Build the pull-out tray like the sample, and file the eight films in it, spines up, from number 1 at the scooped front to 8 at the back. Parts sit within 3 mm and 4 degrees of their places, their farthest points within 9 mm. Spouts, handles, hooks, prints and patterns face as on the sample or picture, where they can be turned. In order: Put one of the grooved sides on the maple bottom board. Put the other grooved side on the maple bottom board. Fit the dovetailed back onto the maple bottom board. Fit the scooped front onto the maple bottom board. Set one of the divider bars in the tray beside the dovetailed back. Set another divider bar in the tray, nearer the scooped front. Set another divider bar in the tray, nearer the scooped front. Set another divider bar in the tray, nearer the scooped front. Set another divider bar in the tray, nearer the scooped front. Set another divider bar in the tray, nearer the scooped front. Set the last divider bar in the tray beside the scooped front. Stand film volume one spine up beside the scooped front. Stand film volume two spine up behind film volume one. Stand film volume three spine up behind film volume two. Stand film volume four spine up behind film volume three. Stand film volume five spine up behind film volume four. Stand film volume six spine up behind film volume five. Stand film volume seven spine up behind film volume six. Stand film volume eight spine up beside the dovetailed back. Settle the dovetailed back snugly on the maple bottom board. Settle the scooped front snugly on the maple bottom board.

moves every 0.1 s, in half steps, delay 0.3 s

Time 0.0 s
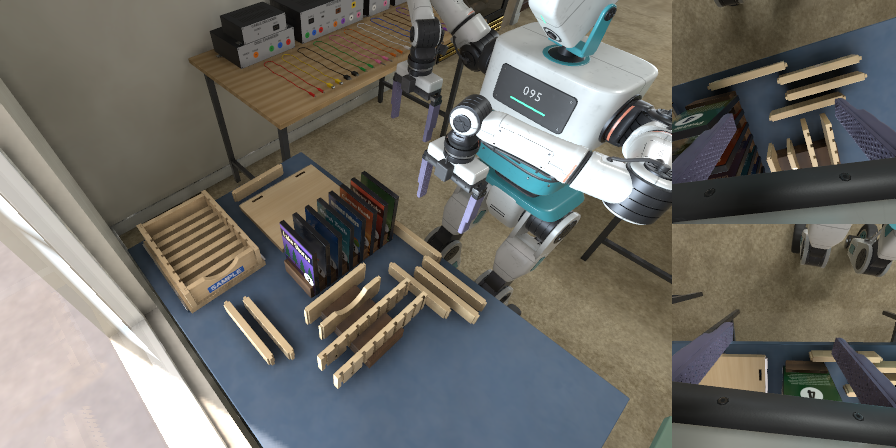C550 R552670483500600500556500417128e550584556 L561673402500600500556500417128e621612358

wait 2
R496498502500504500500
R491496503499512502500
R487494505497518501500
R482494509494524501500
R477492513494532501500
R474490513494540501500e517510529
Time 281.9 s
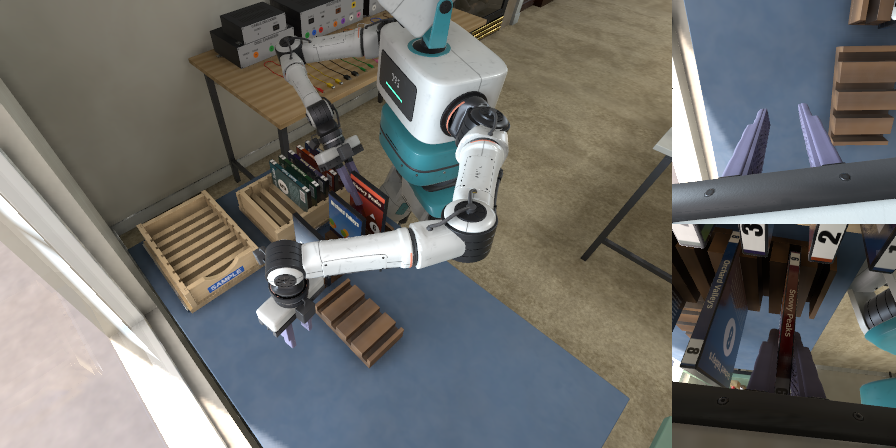C550 R516694435544573448576500565014e462640541 L477695335500600500565500576038e551623348

R497394508507476507500
R496396509509470508500
R494404513509468511500
R490424515508466513500
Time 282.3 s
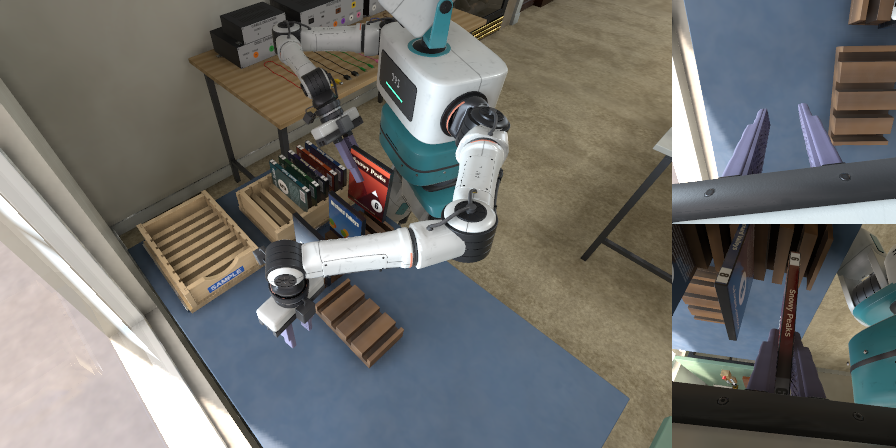C550 R516671436547577457568500573014e461627537 L477695335500600500565500576038e551623348

R486448517508466513500
R482474519508466513500
R476492520507466515500
R472500522504466515500
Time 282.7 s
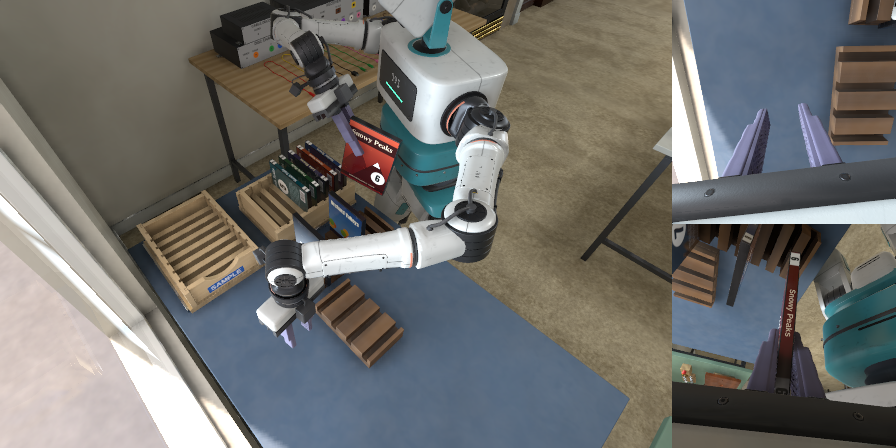C550 R513654440548584475547500588014e463616527 L477695335500600500565500576038e551623348

R470502523503468517500
R467502523503468517500
R464502524503466517500
R463502523501466516500
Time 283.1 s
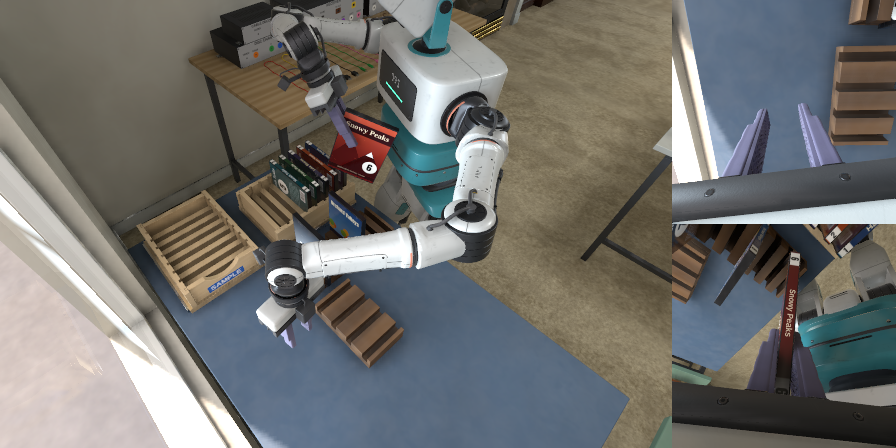C550 R508653445542590490522500597014e464613522 L477695335500600500565500576038e551623348

R461502522500466517500
R459502520500468517500e508472503
R460502519499468516500e508466510
R459500518497466515500e509464516
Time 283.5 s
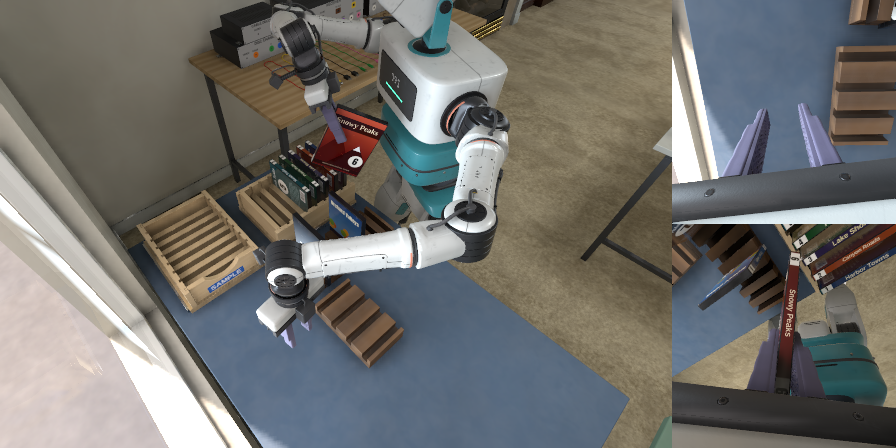C550 R499653450532595501496500600014e465610520 L477695335500600500565500576038e551623348

R457500517496466517500e507470515
R457500514494466515500e505480518
R457500514494466515500e506476523
R457500514493468514500e503482524
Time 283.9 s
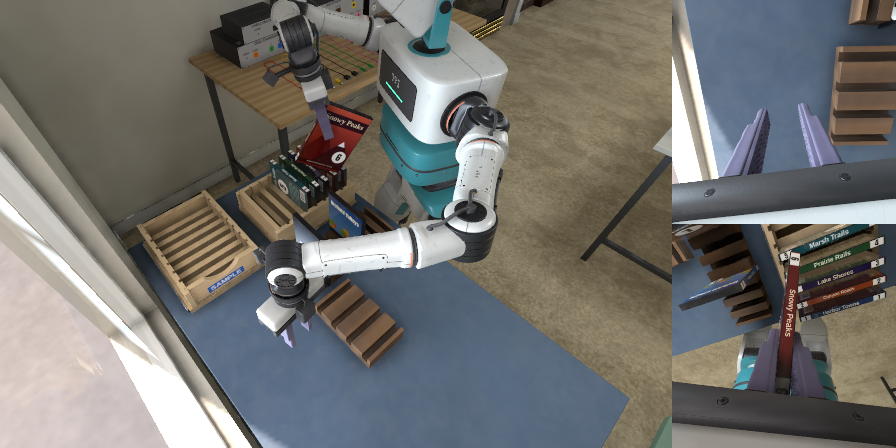C550 R490653454519598506471500596014e467603522 L477695335500600500565500576038e551623348

R455500513493468514500e498496528
R455500513491466513500
R456500511491466513500
R456500511491466513500
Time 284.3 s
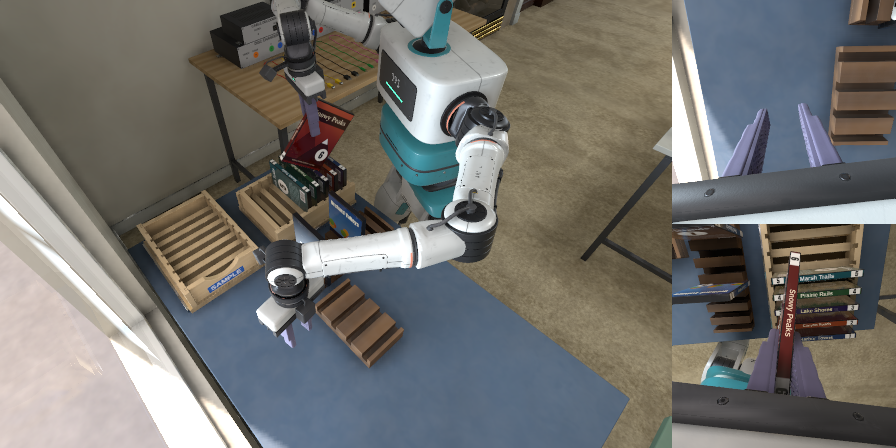C550 R480654457506600504447500585014e468600528 L477695335500600500565500576038e551623348

R457500509489466512500
R458498508488466511500
R460498509488466511500
R463500508487468508500
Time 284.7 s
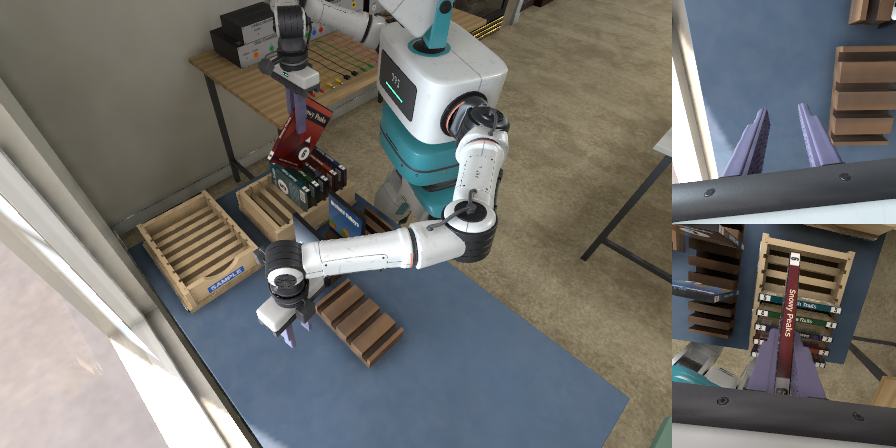C550 R470654459496600496427500568014e466603535 L477695335500600500565500576038e551623348

R465500505485468507500
R466498503485466507500
R470498501485466507500
R474498499487466505500
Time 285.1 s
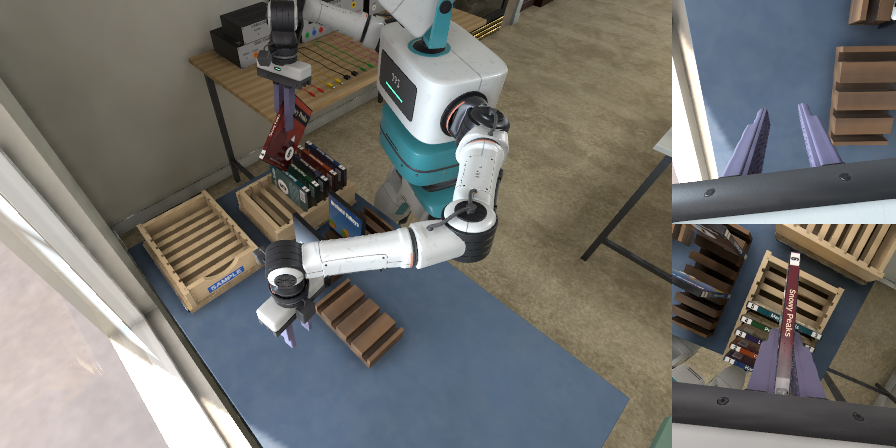C550 R462654461492598484412500547014e465607544 L477695335500600500565500576038e551623348

R478498497485466504500
R480498494483466503500
R484498491483466503500
R488498492484468501500
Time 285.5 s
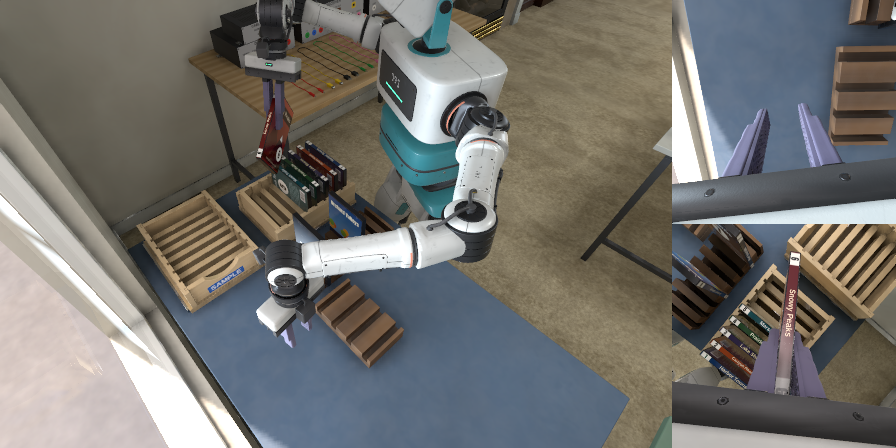C550 R456653461494595471402500522014e465613551 L477695335500600500565500576038e551623348

R494498491483468500500
R495498489484466499500
R497498491484466499500
R498498492485466497500
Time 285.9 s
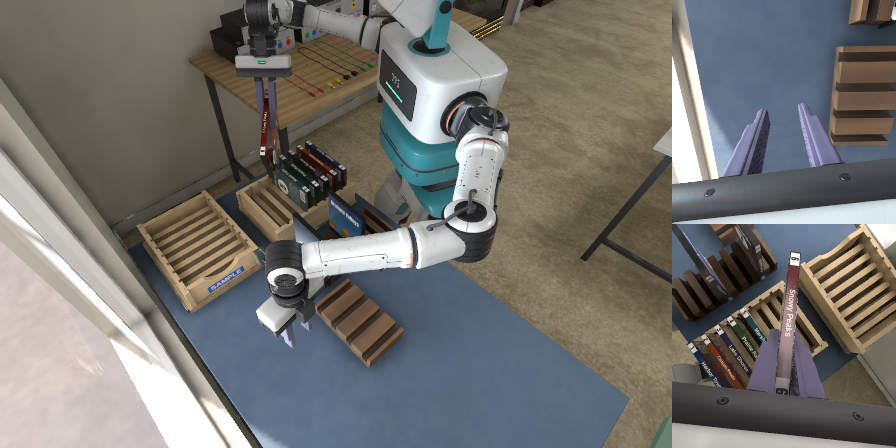C550 R453653459501591458400500496014e465619556 L477695335500600500565500576038e551623348

R500498493485466497500
R503504492483466496500
R503518495485466494500
R504542498486466493500
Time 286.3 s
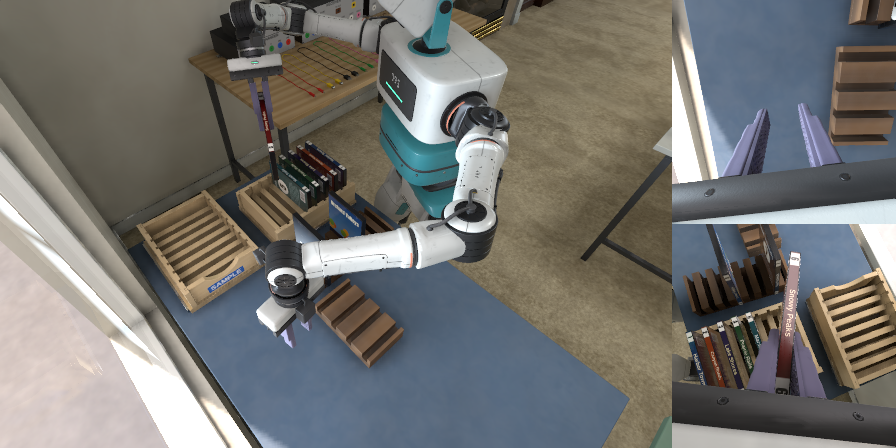C550 R452652457516585450405500470014e464624556 L477695335500600500565500576038e551623348

R506568499486468493500
R506588499488470492500
R506598499490472493500
R504594501493480495500
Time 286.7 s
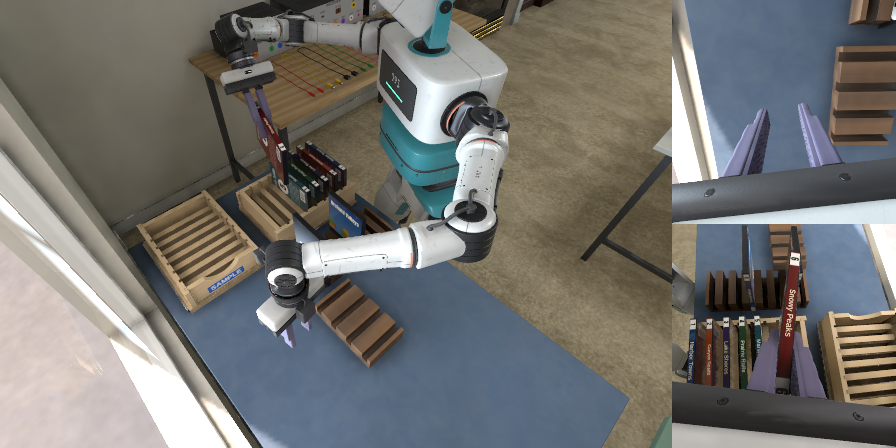C550 R453662456534577446415500447014e464634555 L477695335500600500565500576038e551623348

R503580502497490498500
R502556501498496499500
R500534500
R500516500
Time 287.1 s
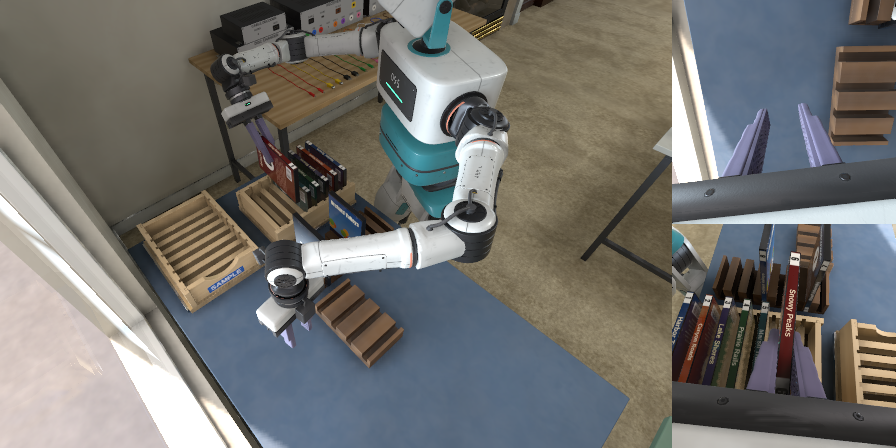C550 R454682456545573448425500434014e465645553 L477695335500600500565500576038e551623348

hold
hold
hold
R500506500
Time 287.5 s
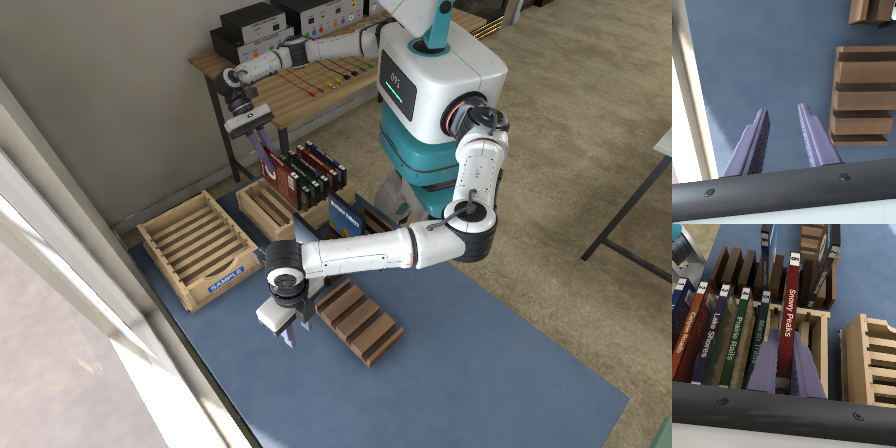C550 R454686456545573448425500434014e466648553 L477695335500600500565500576038e551623348

R500512500500498500500
R501516498
R502518497
R502520497
R501522498498500499500
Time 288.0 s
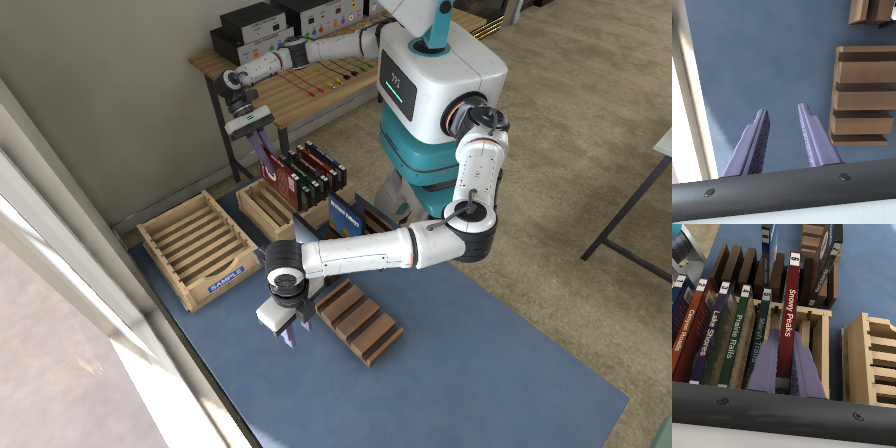C550 R455689456546573449425500433014e466649552 L477695335500600500565500576038e551623348

R499522502497500498500
R498522503
R496520502498500499500
R499518502498500499500
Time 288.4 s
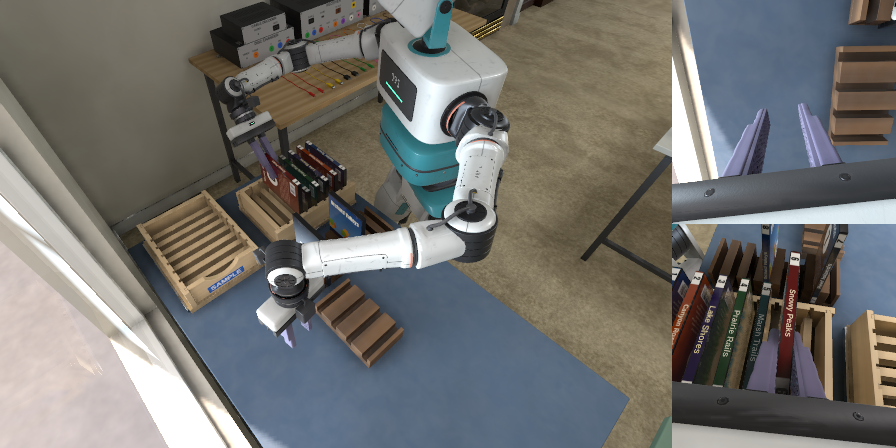C550 R455694456547572448426500433014e467651552 L477695335500600500565500576038e551623348

R500518500
R499514502
R499508502
hold
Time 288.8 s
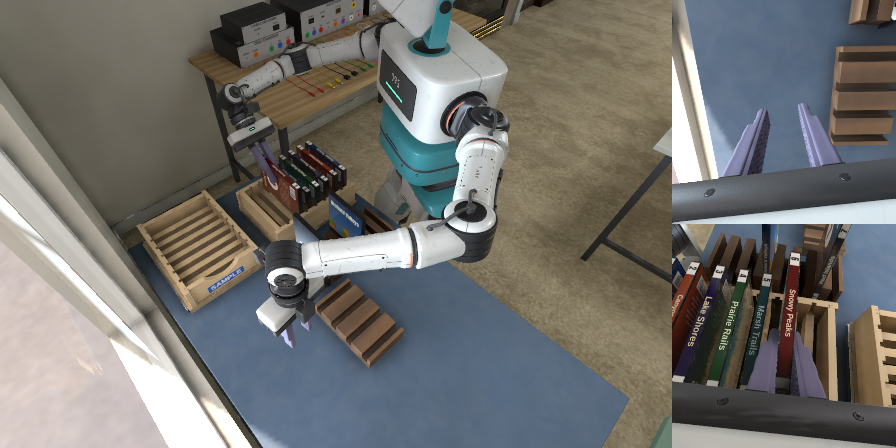C550 R454698456547571447425500433014e467653552 L477695335500600500565500576038e551623348

hold
R500500500
hold
R500508500498500499500
R499518502
R499526502497500498500
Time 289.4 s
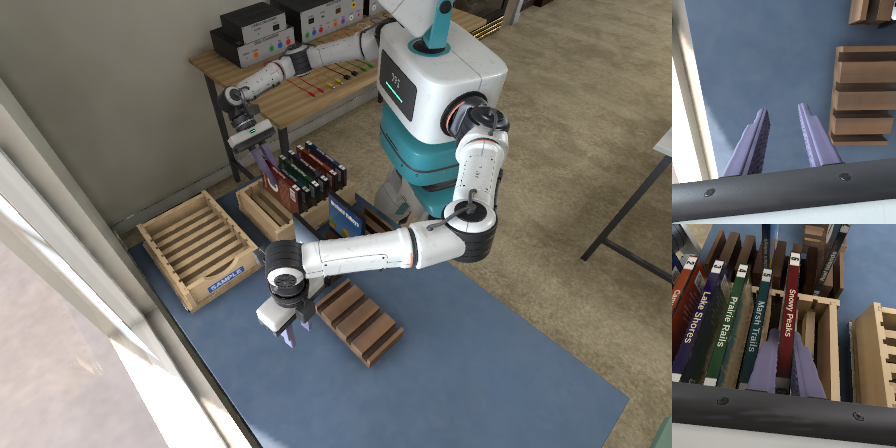C550 R454699456547571447425500433014e467654552 L477695335500600500565500576038e551623348

R499532502497500498500
R499530502497500498500
R499522502499500497510
R498510499501500498504
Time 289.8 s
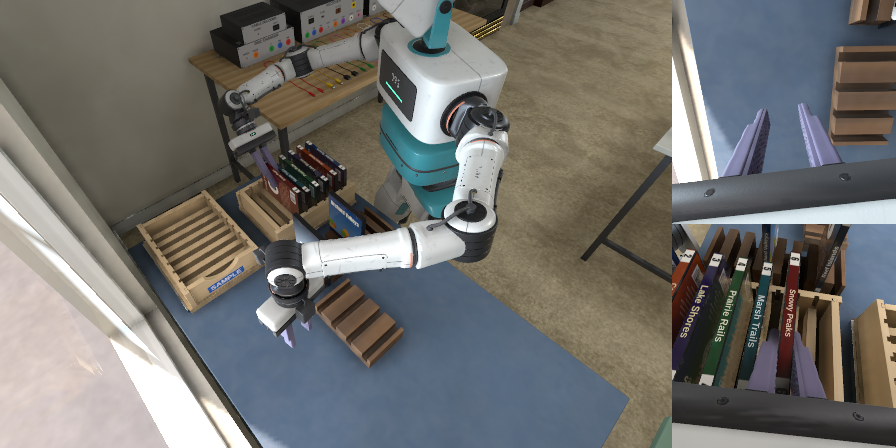C550 R454704457548569446425500433014e468657552 L477695335500600500565500576038e551623348

hold
hold
hold
hold
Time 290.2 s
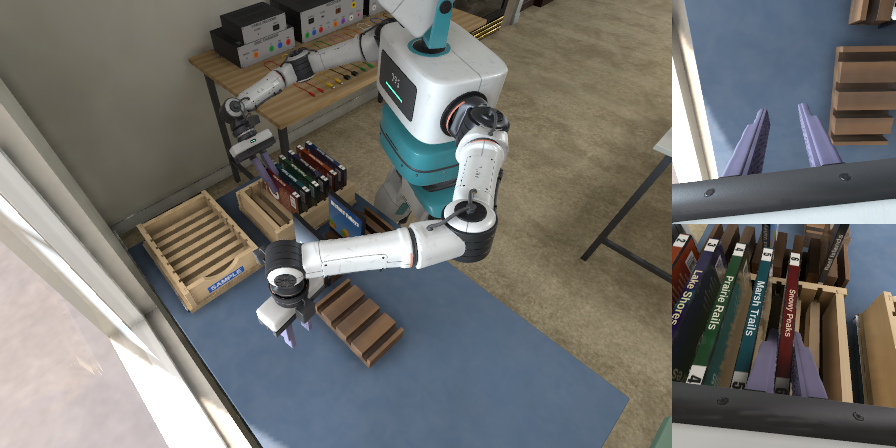C550 R454708457549568446426500433024e469658551 L477695335500600500565500576038e551623348

hold
hold
hold
hold
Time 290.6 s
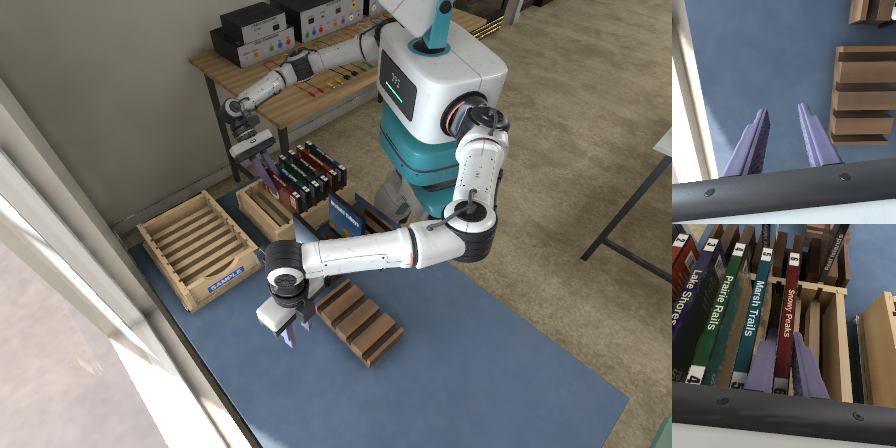C550 R454708457549568446426500433018e469658551 L477695335500600500565500576038e551623348

hold
hold
hold
hold
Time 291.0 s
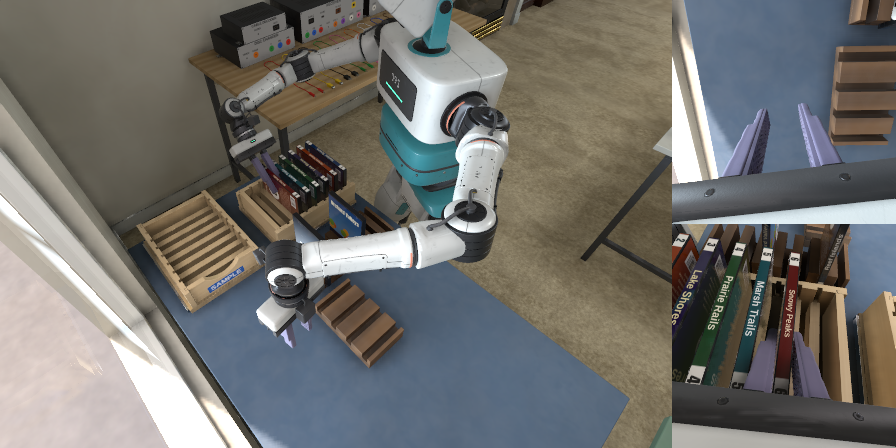C550 R454708457549568446426500433018e469658551 L477695335500600500565500576038e551623348

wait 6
R500488500
R500474500
R499450502
R500426500
R500410500499502502500
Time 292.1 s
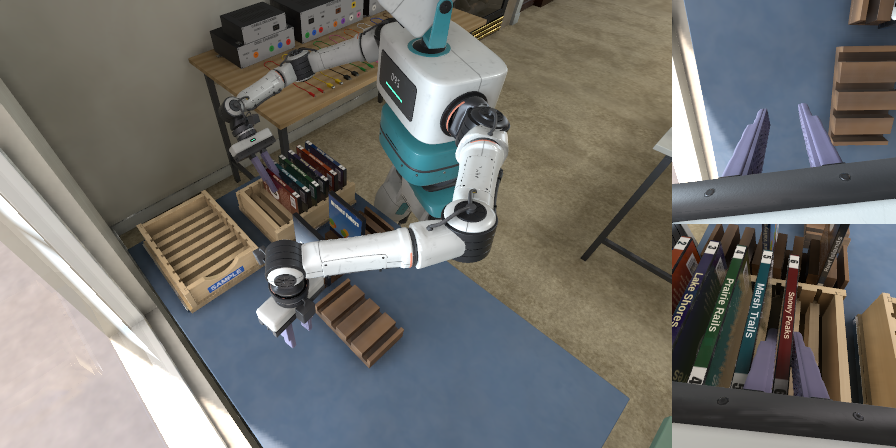C550 R454705457549568446426500433018e468657552 L477695335500600500565500576038e551623348

R500404500502506501507
R498416499505512503500
R497440498507518505500
R494468498510524507500
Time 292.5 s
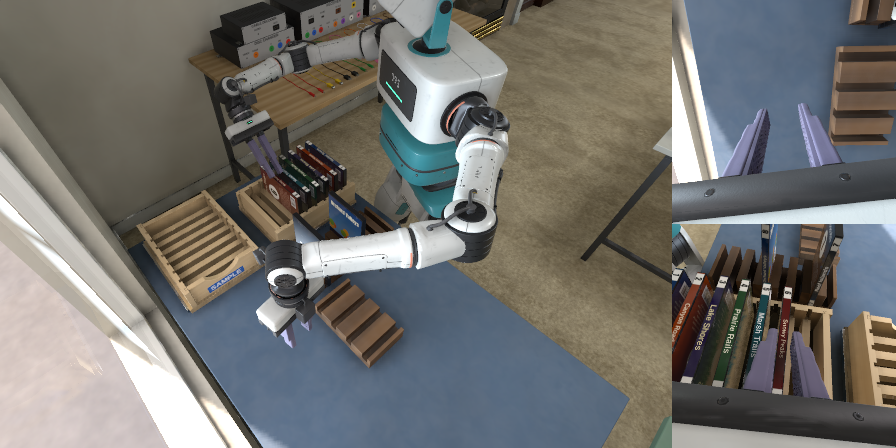C550 R454686457547569445424500435018e466650554 L477695335500600500565500576038e551623348

R492488497512530508500
R493498495514532507500
R493502495514532507500
R495504497515534506500
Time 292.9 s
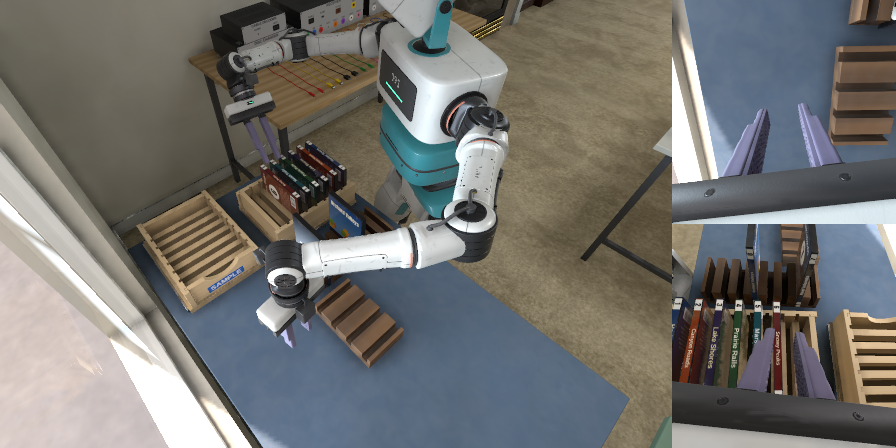C550 R453678456533575443413500450025e466644559 L477695335500600500565500576038e551623348

R495502497514534505500e498474506
R496502495515532503500
R496502492517534504500
R498504492518534502500
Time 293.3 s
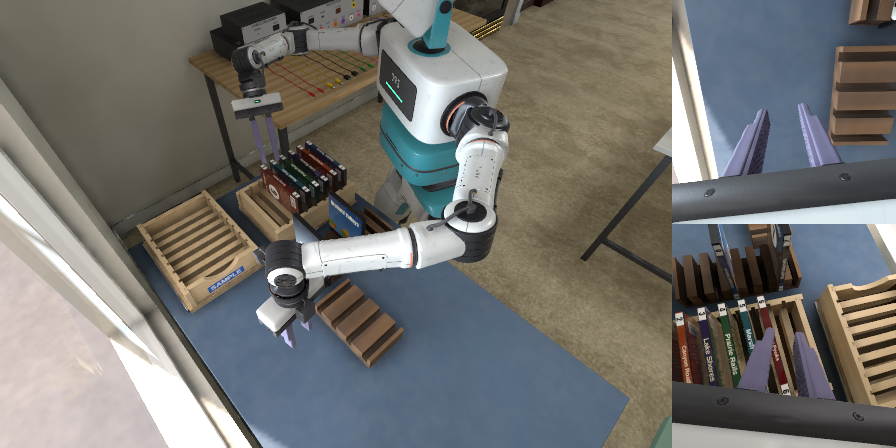C550 R451678455515583446404500474025e466639561 L477695335500600500565500576038e551623348

R498502492516534501500
R498502492517534500500
R501502491516532499500
R501502488516532499500
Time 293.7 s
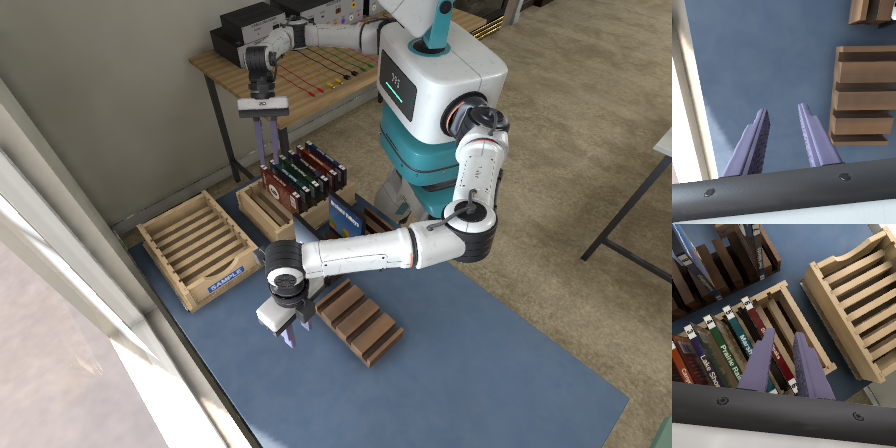C550 R451679454500589455400500499025e464634556 L477695335500600500565500576038e551623348

R502502487517534497500
R505502486516534494500
R505502486516534494500
R506500485516534494500
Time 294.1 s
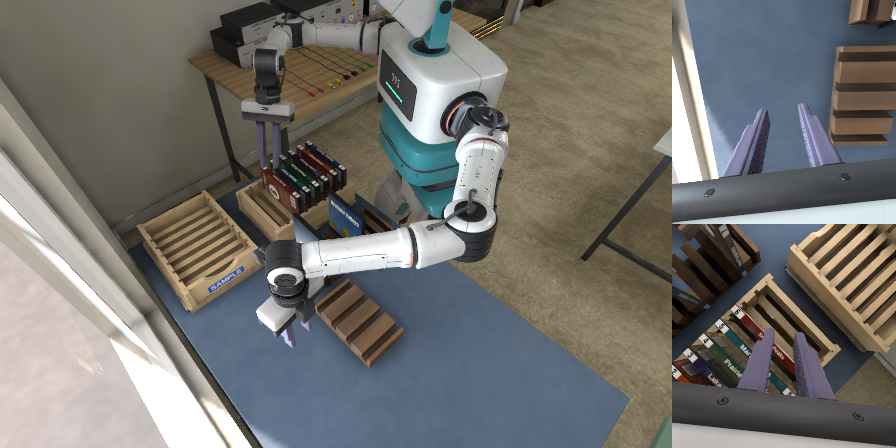C550 R451679451492594468403500525025e462629546 L477695335500600500565500576038e551623348

R506500485515532493500
R507502483513532492500
R507500483513534492500
R509500484514534490500
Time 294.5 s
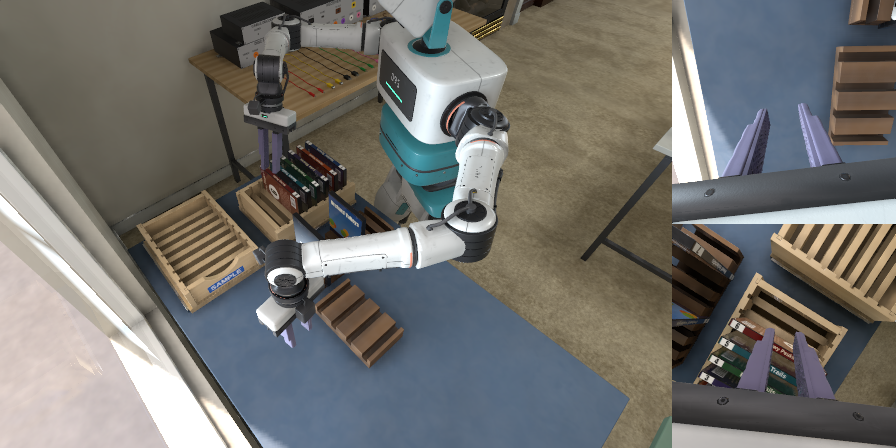C550 R452679448490598482413500549025e462625534 L477695335500600500565500576038e551623348

R510502482512532489500
R508502481512532489500
R508500481511534488500
R511498481511534488500
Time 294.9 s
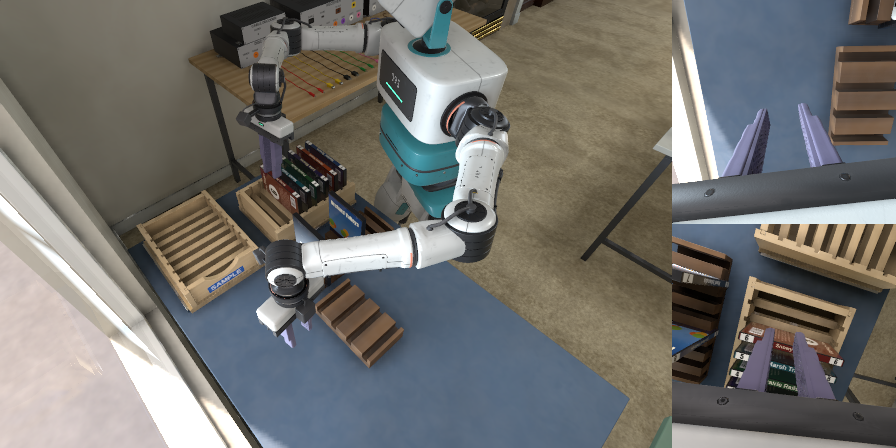C550 R454680444495600494428500569025e463623522 L477695335500600500565500576038e551623348

R511498481509532487500
R512500479506532487500
R510500478506532487500
R512500479507532486500
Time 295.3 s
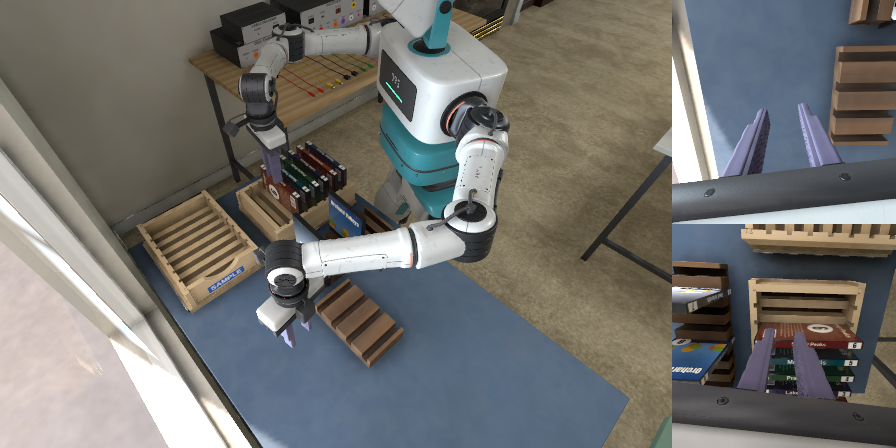C550 R456680440505600503448500586025e466622511 L477695335500600500565500576038e551623348

R510500478506534485500
R509500480503534485500
R511500481503532485500
R512500479501532484500
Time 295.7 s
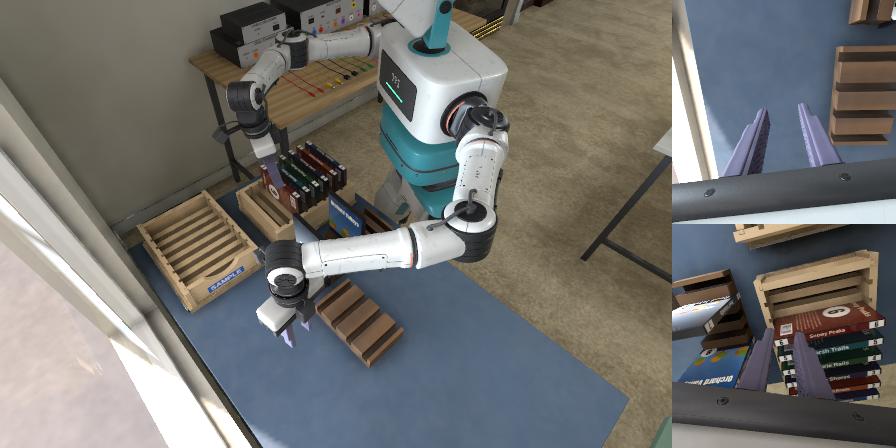C550 R459679435517598505472500596025e469623503 L477695335500600500565500576038e551623348

R510498478501532484500
R509498480501534484500
R508498481499534484500
R507498483497532483500
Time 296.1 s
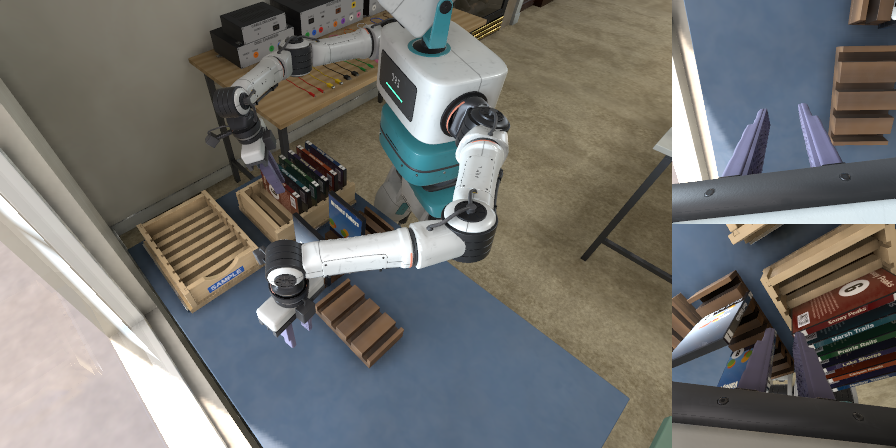C550 R461679430530595501497500600025e471625498 L477695335500600500565500576038e551623348

R507498483497532483500
R507498483496534485500
R506498485496534485500
R505498486494532484500
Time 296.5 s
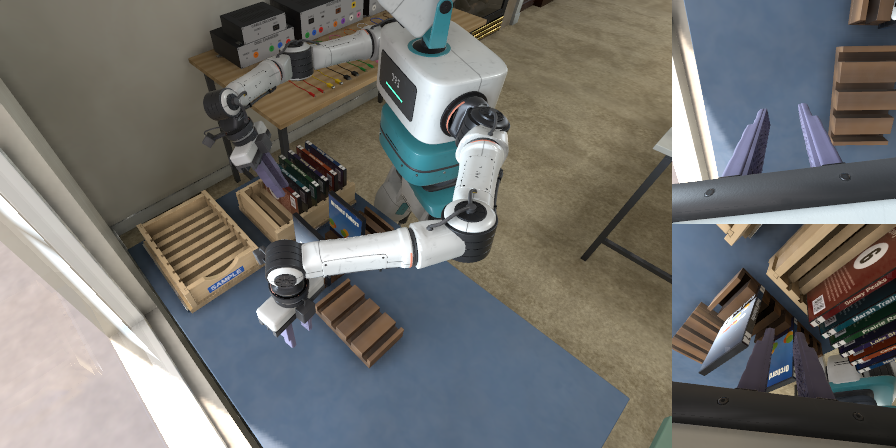C550 R463679426541591491523500597025e471627498 L477695335500600500565500576038e551623348

R502498487491532484500
R502498487490534486500
R501498488492534487500
R502496489490532486500
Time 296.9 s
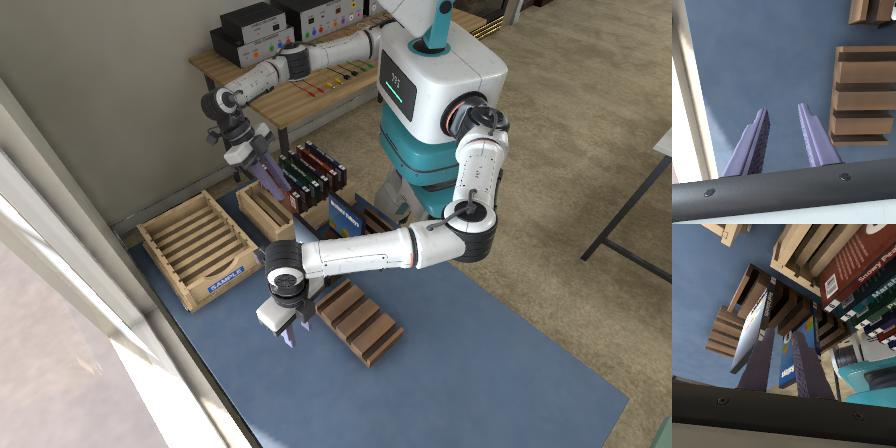C550 R464678423547584475547500588025e467632505 L477695335500600500565500576038e551623348

R501496491489532488500
R499502494491528489500
R499506494491520492500
R499514494493512495500
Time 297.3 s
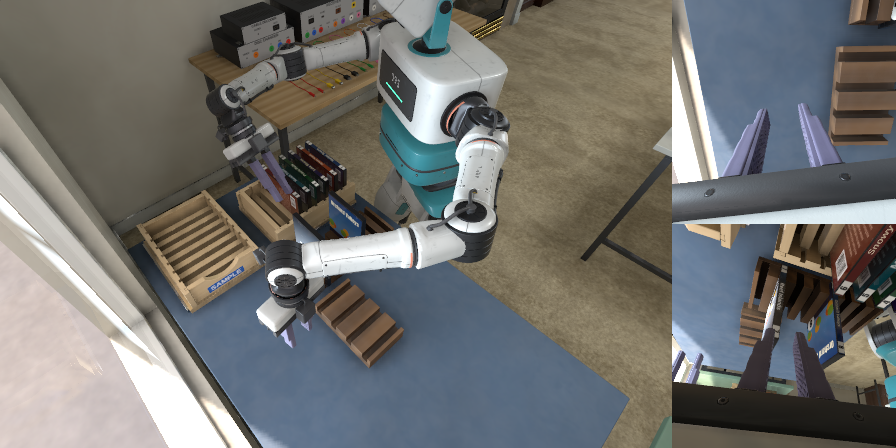C550 R464678421546577457568500573025e464638517 L477695335500600500565500576038e551623348

R499520497497508498500
R500514500
hold
hold
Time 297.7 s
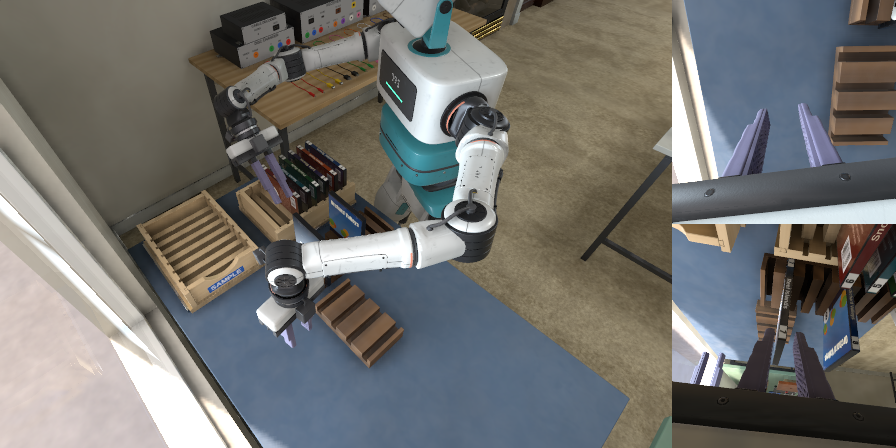C550 R464680420544573448576500565025e463642523 L477695335500600500565500576038e551623348

R503508495
R511518488
R520534478501500498500
R526544469
R528548466
